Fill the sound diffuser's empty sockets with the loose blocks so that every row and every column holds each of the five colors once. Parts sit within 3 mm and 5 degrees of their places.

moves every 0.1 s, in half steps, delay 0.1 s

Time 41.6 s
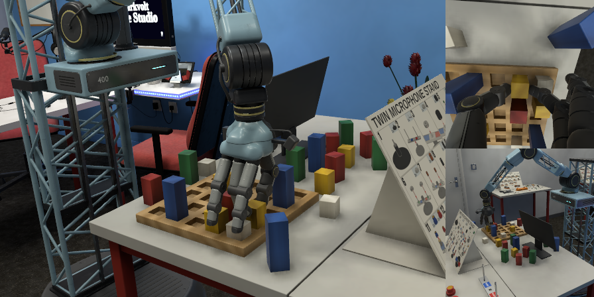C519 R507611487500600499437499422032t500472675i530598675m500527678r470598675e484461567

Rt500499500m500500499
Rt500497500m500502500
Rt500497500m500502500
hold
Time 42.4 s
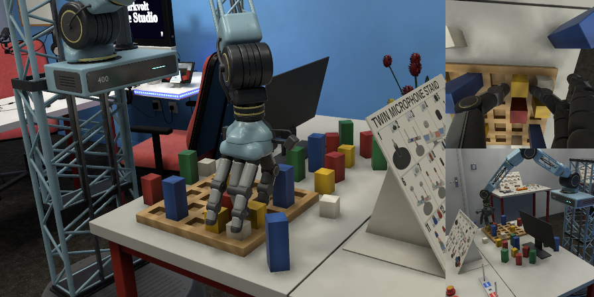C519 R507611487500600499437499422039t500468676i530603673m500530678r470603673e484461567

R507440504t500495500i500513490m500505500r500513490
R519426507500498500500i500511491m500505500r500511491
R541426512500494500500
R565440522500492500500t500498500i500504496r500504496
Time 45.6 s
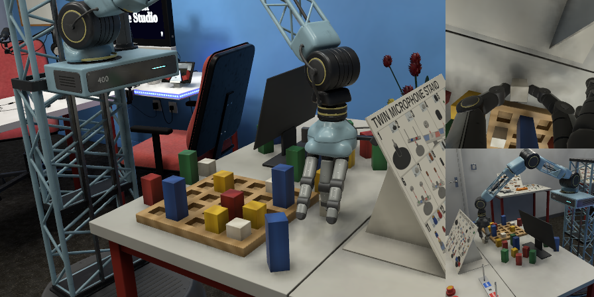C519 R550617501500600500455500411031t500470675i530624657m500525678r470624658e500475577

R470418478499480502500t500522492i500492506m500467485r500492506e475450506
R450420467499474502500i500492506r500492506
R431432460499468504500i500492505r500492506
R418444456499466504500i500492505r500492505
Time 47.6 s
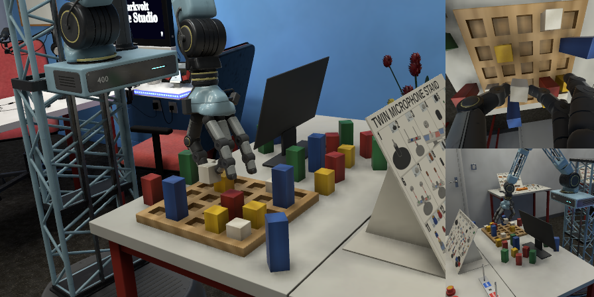C519 R485601520500599486570490429029t500472675i530595676m500524677r470595676e460431579

R494532521500486500500
R498518507500494500500
hold
hold
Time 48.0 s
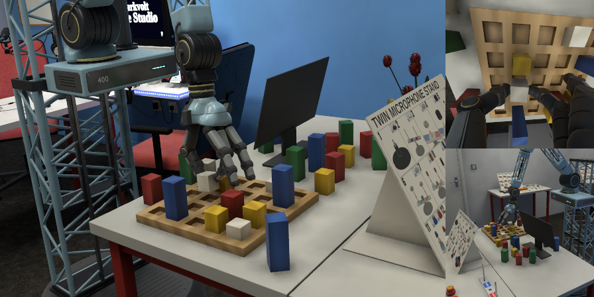C519 R484608526501599485578489438029t500472675i530595676m500524677r470595676e462433577

hold
R500514494
R501526491501498502500
R502524493
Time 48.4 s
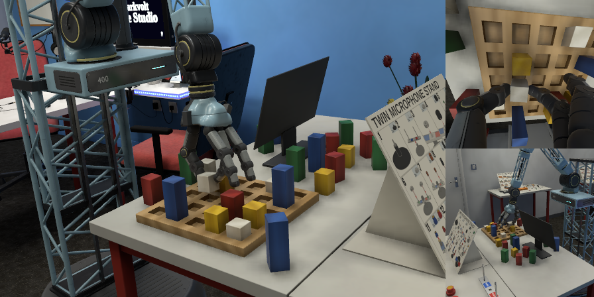C519 R484609526501599484578489438029t500472675i530595676m500524677r470595676e462434576

R501512498
R499506502
R499504504
R500502506
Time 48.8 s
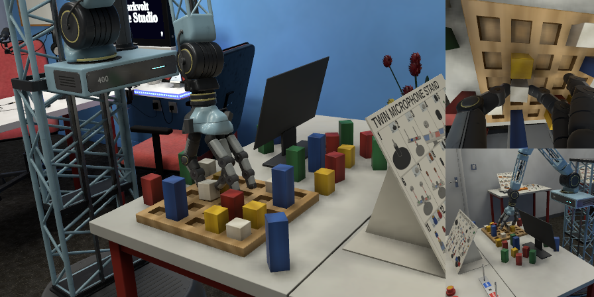C519 R484613525501599485578490439029t500472675i530595676m500524677r470595676e465437574

R499502509
R499504504506500500500
R499506498513500502500
R500510492516500504500
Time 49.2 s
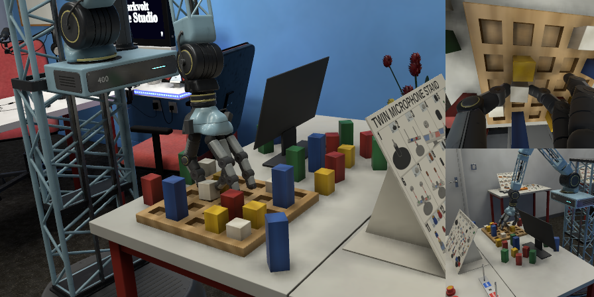C519 R484614526501599486578491439029t500472675i530595676m500525677r470595676e464437573

R500512492515500502500
R500510492515500500500
R500508494510500499500
hold
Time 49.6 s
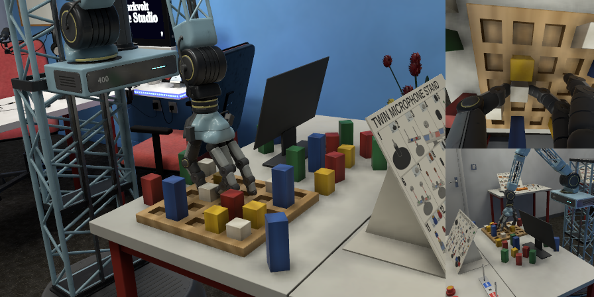C519 R484616525499600497579499438029t500472675i530595676m500525677r470595676e460440565

hold
Rt500516495m500474490
R499500498t500506499m500491498
Rt500499500m500500501
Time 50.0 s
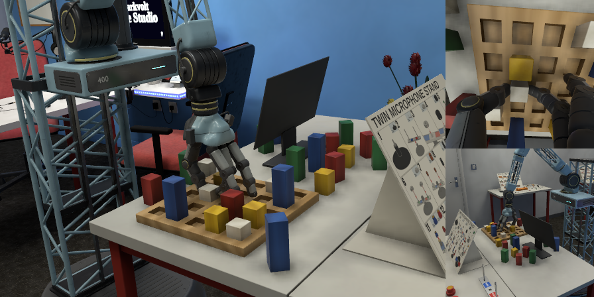C519 R484616525499600499579500438029t500472675i530595676m500525677r470595676e459440564

Rm500501500
Rt500499499
Rm500500499
Rt500498500m500502500
Rt500496500m500504499
Rt500496500
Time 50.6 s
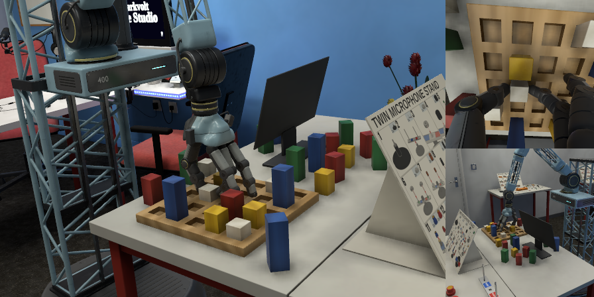C519 R484616525499600499579500438035t500469675i530595676m500528678r470595676e459441564

Rt500497500i500504498m500503500r500504498
R500496500t500499500i500516491m500503500r500515492
R498482501t500500501i500520488m500502501r500520488
R498462501t500498501m500504501r500519488
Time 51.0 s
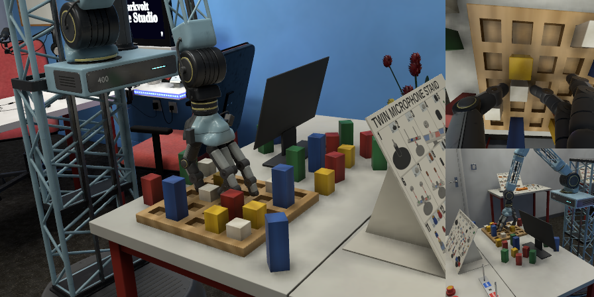C519 R484616525499600499579500438042t500466675i530603672m500531677r470603672e459440564

R500436500t500497501i500514490r500516489
R504420501502500501500i500510492m500503500
R526420504i500509493r500506495
R552430507r500502498
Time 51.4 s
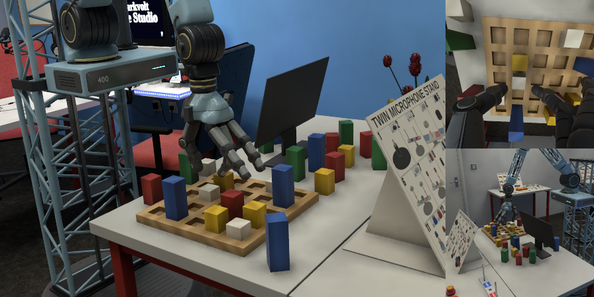C519 R485601525499600499579500438048t500463676i530620660m500535678r470623659e453432570

R578448510500502500500r500502498
R593462509i500501499r500504496
R600478511
R604488512e552520520
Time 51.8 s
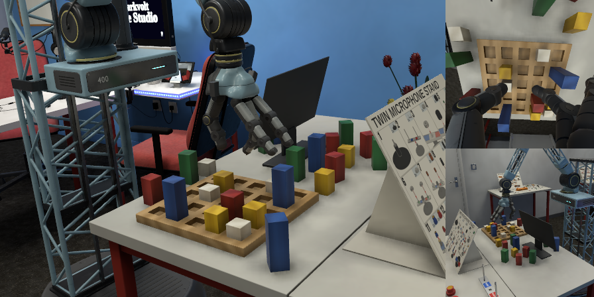C519 R502591527499600499578500437049t500463676i530624657m500535678r470622660e456428579

R604498512r500504496e555526515
R604504512501502498500e553532509
R602512511e554538505
R602518511e555542502
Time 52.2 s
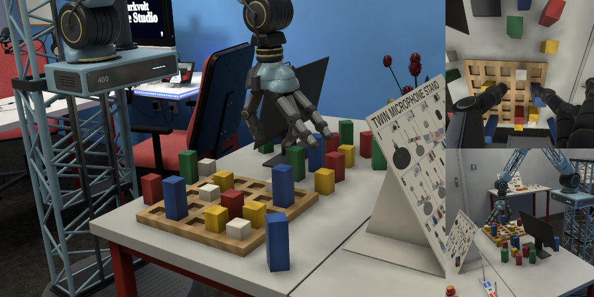C519 R524591530499600500577501437049t500463676i530624657m500535678r470622659e467434583

R600528511
R593536511
R578546510499502498500
R559552507
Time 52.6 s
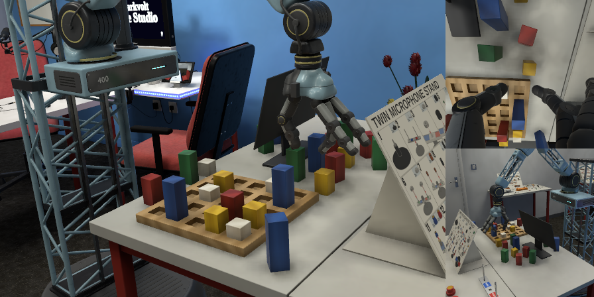C519 R545597532499600500577501437049t500463676i530624657m500535678r470622659e480444583

R534548502
R515534502
R502516501
R498506501
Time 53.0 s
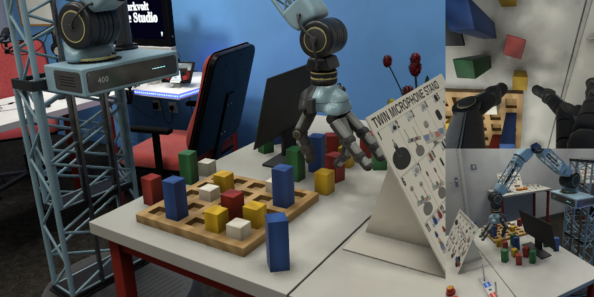C519 R552606533499600500577501436049t500463676i530624657m500535678r470622659e488453582

hold
hold
R500512500
R499528498500502500500t500502500m500498500r500503497
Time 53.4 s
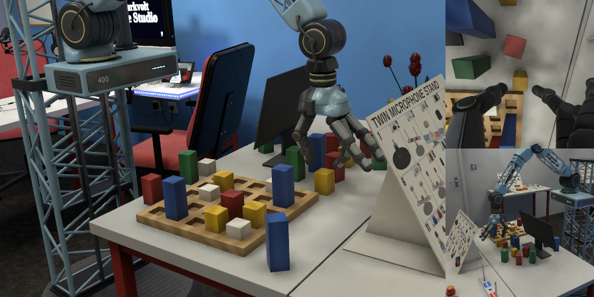C519 R552607533500600500577500436049t500463676i530624657m500535678r470622659e488454581

R499534498t500505500m500495500
R500526500
R500516500t500505500m500495500
R500510500t500505500m500495500
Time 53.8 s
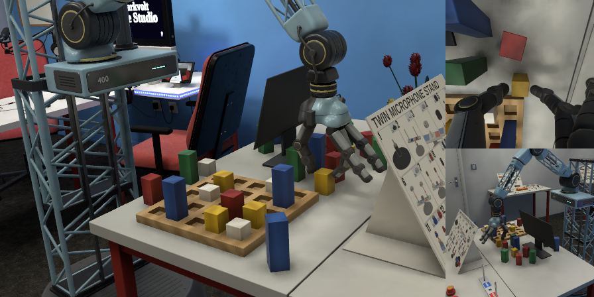C519 R552613533500600500576500435041t500467676i530624657m500531678r470621660e490457580

Rt500505500m500495500
R500500500t500505500m500495500
Rt500502500m500499500
R500496500t500508497i500498502m500488496r500502498
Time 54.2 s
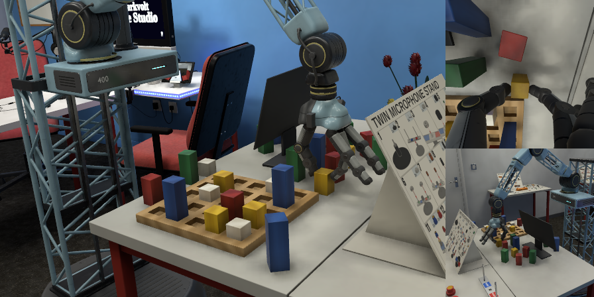C519 R552614533500600500576500435033t500471676i530624657m500528678r470621660e490458580

R498480501t500516494i500494505m500475490r500498501
R492462500t500523491i500493506m500465485r500495504
R466446500499500498500i500492506r500493505
R437438500501500496500i500492506r500495504
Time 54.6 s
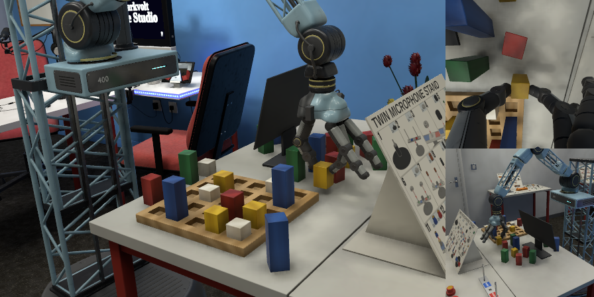C519 R550609533500600500576500435029t500473675i530619662m500526677r470614666e489455580

R416438500501500496500i500492506r500497502
R404448502501498496500i500492505r500499500
R401458503501498496500i500492505r500499500
R396464502503500495500i500492505r500496502
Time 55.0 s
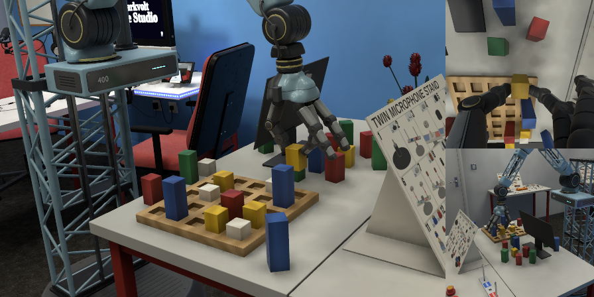C519 R532597533505600500577496436029t500473675i530609668m500526677r470608670e474440581

R394470501503500497500i500492505r500493504
R393476499501498498500i500492504r500492504
R394482501501498496500i500492504r500493503
R392488502501500496500i500494503r500495502
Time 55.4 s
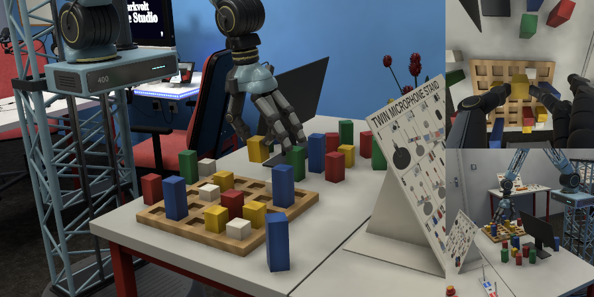C519 R510590533508600500577494437029t500473675i530600674m500526677r470601673e457428581

R392498502503500495500i500496502r500494502
R392506502503500495500
R394522501503500495500
R402536501501498496500e452502467
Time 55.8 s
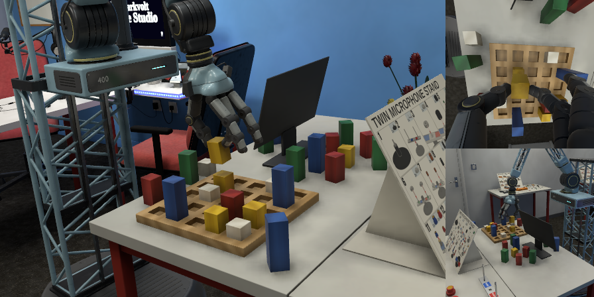C519 R486591533513599501577490437029t500473675i530595676m500526677r470595676e441422577

R425554500
R448562501502500499500
R471554501
R487538500
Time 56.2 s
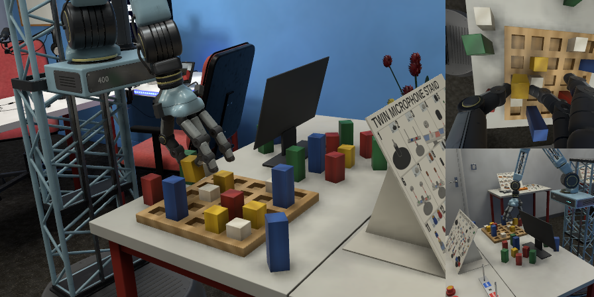C519 R472602534515599502577490437029t500473675i530595676m500526677r470594676e433425567

R498520501
hold
hold
hold
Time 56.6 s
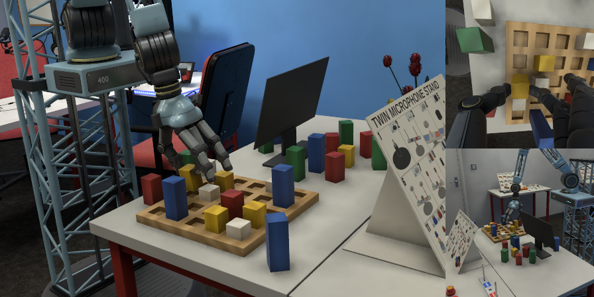C519 R471606533515599502577490437029t500473675i530595676m500526677r470594676e433429562

R498504494498500499500
R495510491
R496512493499500498500
R499510498
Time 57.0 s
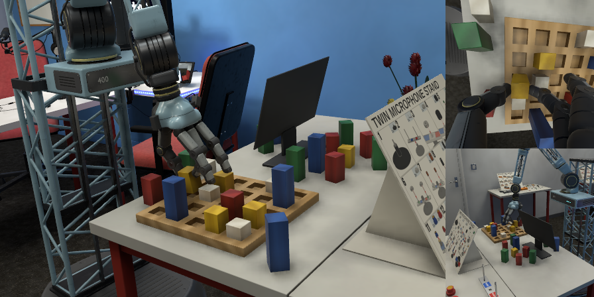C519 R470607532515599501577489438029t500473675i530595676m500526677r470594676e432430561

R498506501
R496504499
R493504498
R491504499
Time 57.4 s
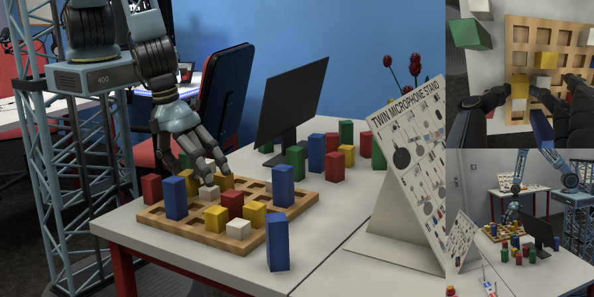C519 R470609532516599501577488437029t500473675i530595676m500526677r470594676e432431559

R496504501500500506500
R504504501500500513500
R511508503498500515500
R511508503497500518500e580508536
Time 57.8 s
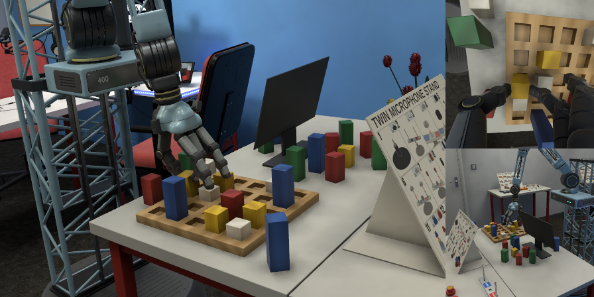C519 R470610532511599501578492438029t500473675i530595676m500526677r470594676e437431561

R509506501498500515500e568508531
R509504501499500511500
hold
R500500500499500502500
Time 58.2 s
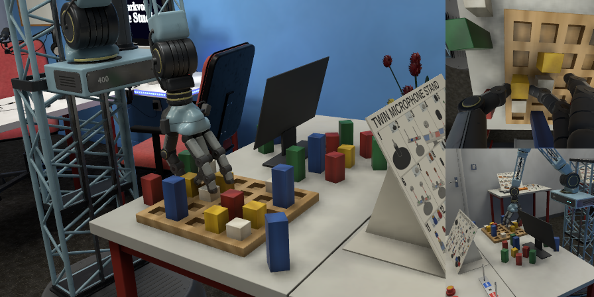C519 R472611532502600500578498438029t500473675i530595676m500525677r470594676e449433566

hold
hold
Rt500516494m500475490
Rt500506499m500491498
Rt500499500m500501500
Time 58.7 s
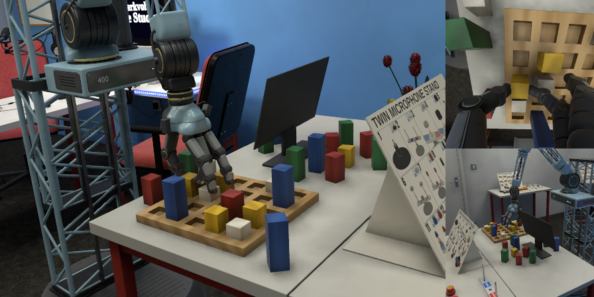C519 R471611532501600499578498437028t500473675i530595676m500525677r470594676e451433567

hold
R500498500t500499500
Rt500499500m500500499
Rt500497500i500504498m500502500r500504498
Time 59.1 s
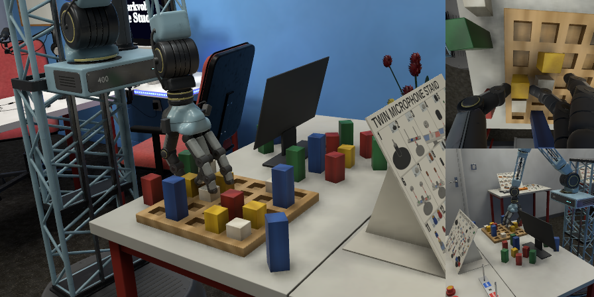C519 R471611532501600499578498437033t500471676i530595676m500528678r470594676e451433567

hold
Rt500497499m500502500
Rt500498500i500510495r500510495
Ri500517490m500501500r500517491
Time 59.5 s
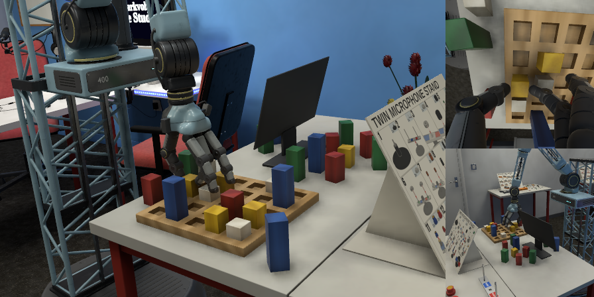C519 R471611532501600499578498437038t500469676i530598675m500529678r470597674e451433568

R500492500i500519488r500516491
R501482502t500497500i500516489m500503500r500516489
R500472506t500495500i500511491m500505500r500512491
R498466515500498500500r500509493
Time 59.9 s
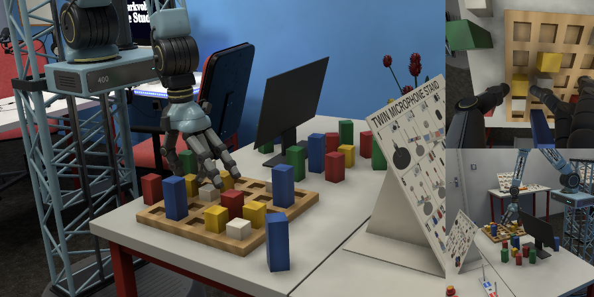C519 R472609532501600499578499437040t500467676i530618663m500531678r470615665e450432569

R497466530500494500500i500503497r500505496
R495466545501494502500i500505496
R494470556501492502500i500505496
R494474562501490502500i500505496r500501499
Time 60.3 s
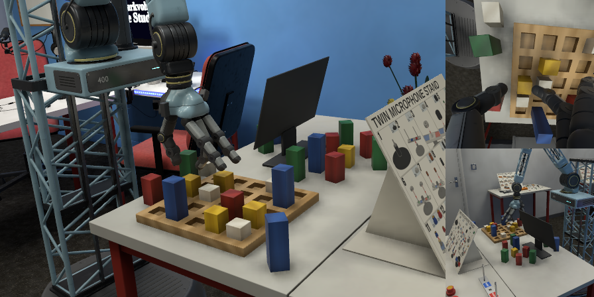C519 R471602538501600499580498440049t500463676i530621661m500535678r470624658e447425577

R492480563500490500500
R495484564500492500500i500501499
R494490562502492501500
R494494556502492501500
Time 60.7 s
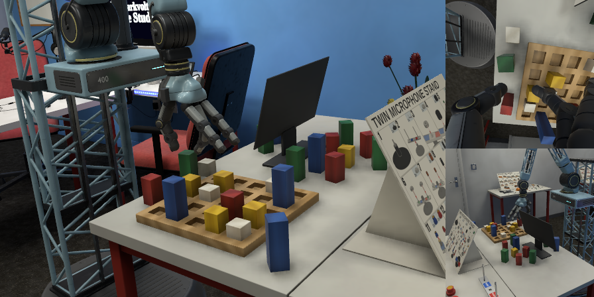C519 R469597552501600499584498446049t500463676i530625657m500535678r470625657e445419586

R495502545501492502500
R498508536
R501514523502498499500
R497514511502498499500
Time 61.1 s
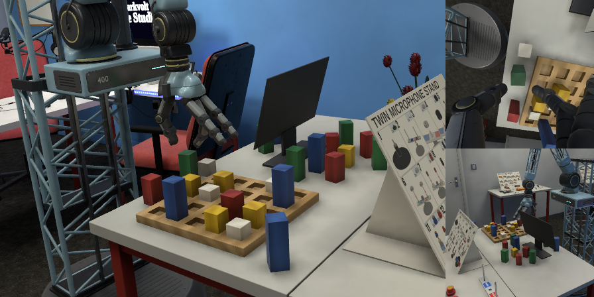C519 R469597562500600499587499450049t500463676i530625657m500535678r470625657e446418591

hold
R501502502
hold
hold
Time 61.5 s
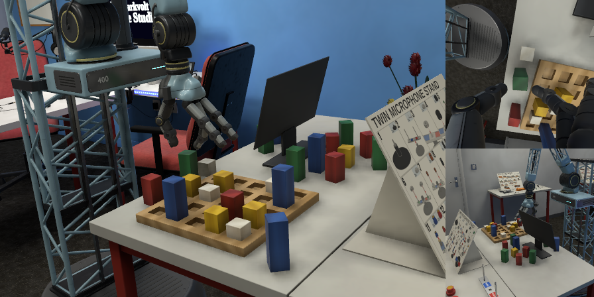C519 R468599564500600500587499451049t500463676i530625657m500535678r470625657e447419589

R502516499
R502530501t500501500m500499500
R502534501501500502500t500504500m500496500
R500528500
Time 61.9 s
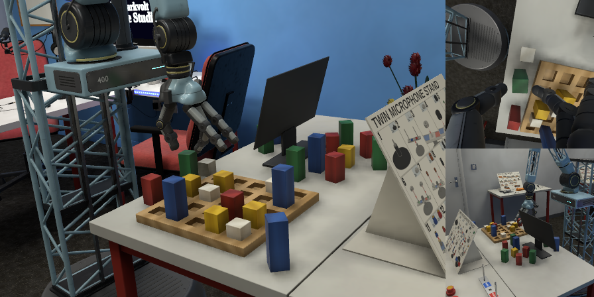C519 R469603564500600500587500451049t500463676i530625657m500535678r470625657e449421587

R500518500t500505500m500496500
R500510500t500504500m500496500
Rt500504500m500496500
Rt500504500m500496500
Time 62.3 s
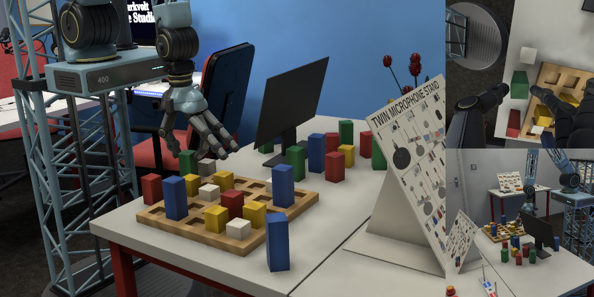C519 R469607564500600500587500451040t500467676i530625657m500531678r470625657e453424583

Rt500504500m500496500
R499498498t500504500m500496500
R500484500t500503499i500499501m500495499r500499501
R499464496t500511496i500496504m500482494r500494505
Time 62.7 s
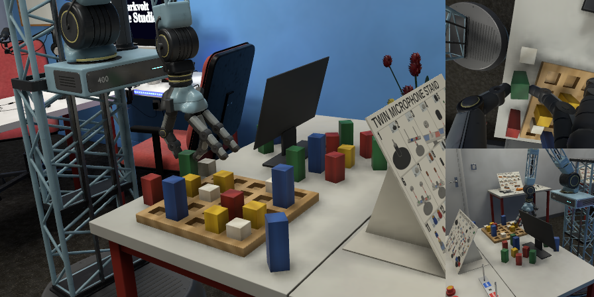C519 R469607564500600500587500451033t500471676i530625657m500527678r470625657e453424583

R500442481499502498500t500519493i500493506m500470488r500493506
R501428462501504496500t500521492i500491507m500467486r500493506
R502430439503506495500t500522492i500490508m500467485r500492506
R503440422502508493500i500493505m500467486r500492506
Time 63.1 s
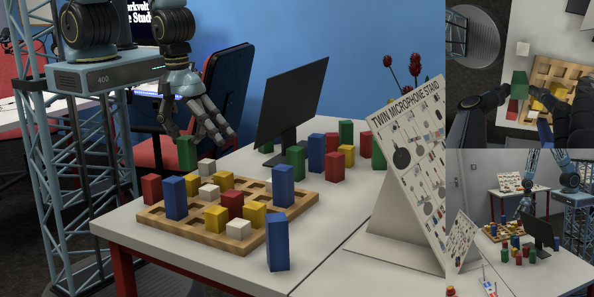C519 R469594558502600500586498449029t500472675i530614666m500525677r470618663e443417590

R505456408502508493500i500496502r500492506
R506470402502508493500i500498501r500492505
R504484398501510491500i500495503r500492505
R504496398501510491500i500493504r500493504
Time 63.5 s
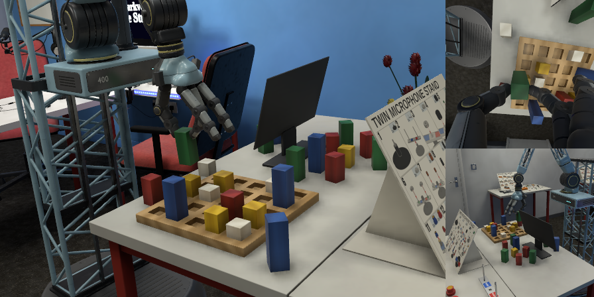C519 R471585539507600501583495444029t500473675i530609669m500525677r470608670e434415587

R504514403500510492500r500493504
R505532408500508492500
R504550430500506494500i500496502r500495502
R502558451498504494500
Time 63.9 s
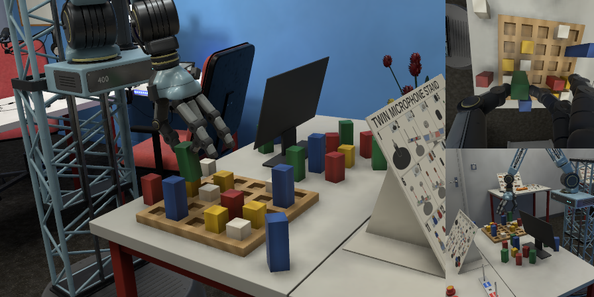C519 R472589518513599502578491439029t500473675i530602673m500525677r470601674e431421573

R501550477i500496502r500497501
R500534492498502499500i500496501r500496502
R500518500
Ri500497501
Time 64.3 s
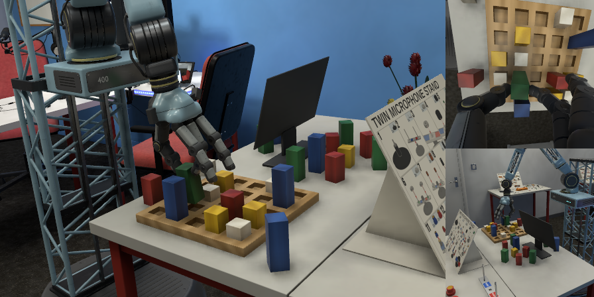C519 R472599513514599501577490437029t500473675i530597675m500525677r470596676e432429562

hold
hold
hold
R501504498498500499500
R501508496
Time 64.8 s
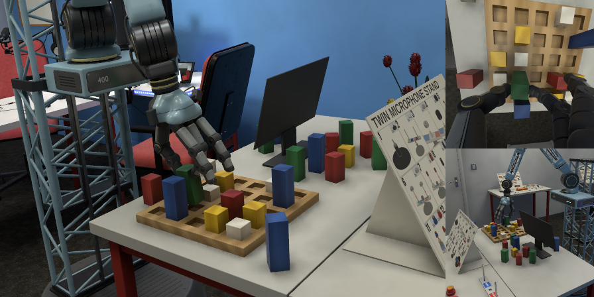C519 R472599514515599501577489437029t500473675i530595676m500525677r470594677e433429561

R501510496498500499500
R499508498
R498506501
R496504499
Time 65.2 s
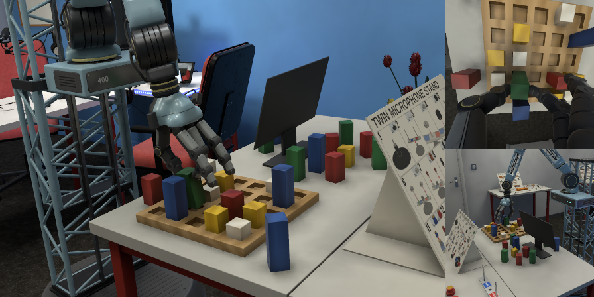C519 R472601513515599499577488437029t500473675i530595676m500525677r470594677e432430560

R491504499
R489502499
R498504501500500506500
R509506501500500513500e564506524
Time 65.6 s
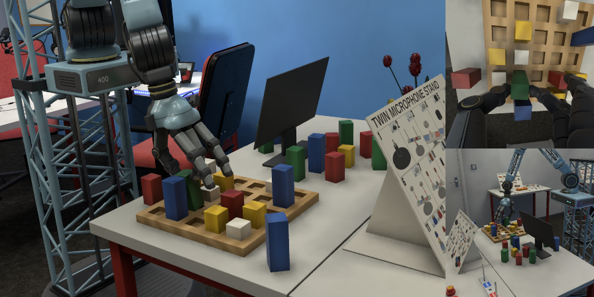C519 R471602513515599499577487437029t500473675i530595676m500525677r470594677e432431559

R518510503499500517500e580510530
R518510503499500517500e578512529
R513508500498500513500
R511508501499500509500
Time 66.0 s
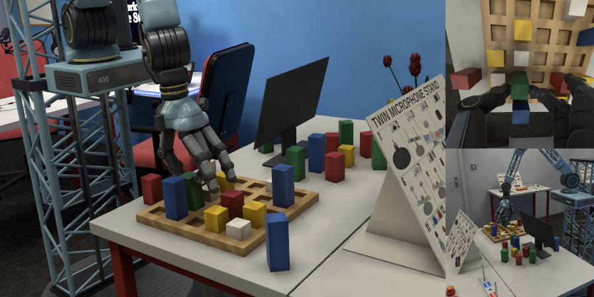C519 R473604513506600499578495437029t500473675i530595676m500525677r470594677e445433564

R506506500498500507500
hold
hold
hold
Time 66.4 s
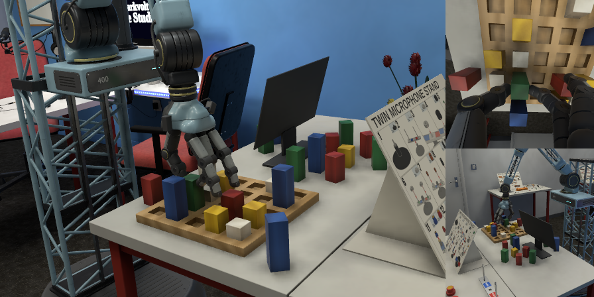C519 R474605513501600498578498437029t500473675i530595676m500525677r470594677e452434566

Rt500516495m500474490
Rt500506499m500491498
Rt500499500m500500501
Rm500501500
Rt500499499
Rm500500499
Rt500498500m500502500
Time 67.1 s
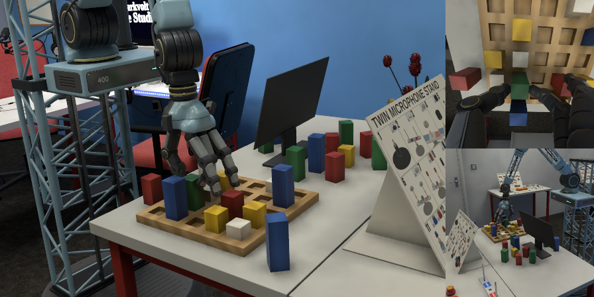C519 R474605513500600497578498438034t500470675i530595676m500528678r470594677e452434566

Rt500496500m500504500
Rt500496500
Rt500497500i500505497r500506497
R501496502i500516491r500517491
R501482502t500499501i500517491m500501500r500517491
